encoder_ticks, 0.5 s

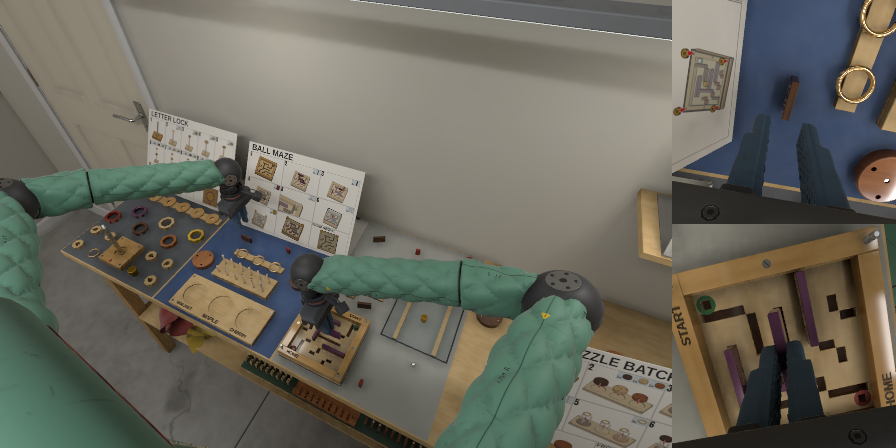R joints 86 18 -108 115 -96 86 8, 550 63 77, -7 -23 -97, -100 -1 7, 7. L joints 85 66 -102 98 85 -74 -57, 753 500 89, 0 -1 -100, -100 0 0, 22. Torso joints 775. Base. Camera 148 -209 989, 59 34 -73, 47 -88 -4
3031,2249,817,3354,953,3029,2134,7,3013,2803,893,3165,3018,1208,1397,22,775,0,0,2048

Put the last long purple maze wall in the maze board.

3021,2247,813,3348,946,3023,2134,0,3014,2804,893,3165,3019,1208,1396,22,775,0,0,2048
